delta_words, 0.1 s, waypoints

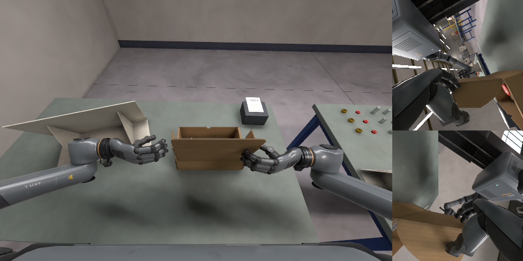R 180 451 265, -78 10 61, -62 -13 -77, 60, tips 17 9 124, 27 85 125, 6 85 125, -16 85 121. L -131 444 290, 76 18 63, -65 22 72, 60, tips 16 -9 124, 27 -85 125, 6 -85 125, -16 -86 121. Base. Head 0 52. Camera 659, 0 79 62, 100 0 0

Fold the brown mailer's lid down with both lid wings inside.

R left 5 away 50 tipnear 9 cw 3 tipright 1t500500500i500501500m500500499r500500500 L right 18 down 4 away 2 tipaway 0 close 1t500500500i500500500m500500501r500500500 B500500500 E499500
